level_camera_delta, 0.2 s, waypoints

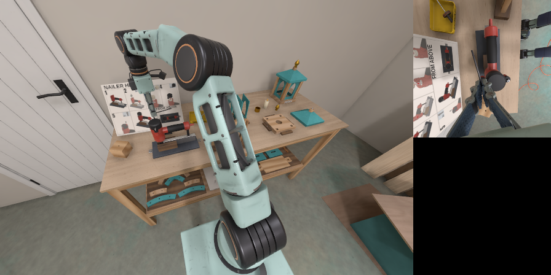R -256 392 542, -1 100 0, 48 1 -88, 3. Base. Camera 618, 0 72 69, 100 0 0

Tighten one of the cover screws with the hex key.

R501501498500557499497 B500500500
